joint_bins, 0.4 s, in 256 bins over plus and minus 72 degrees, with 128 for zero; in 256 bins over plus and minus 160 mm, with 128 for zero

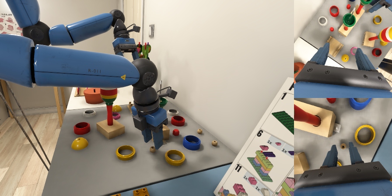R joints -8 6 76 5 -69 160, 512 -135 43, 22 12 -97, 45 -89 -1, 35. L joints 9 7 104 27 -101 115, 515 185 221, 21 -42 -88, -89 -45 0, 75. Torso joints 830. Base. Camera 347 -536 339, 31 89 -34, 95 -31 4

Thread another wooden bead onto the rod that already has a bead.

128 128 128 128 128 128 94 128 128 128 128 128 128 204 128 128 128 128
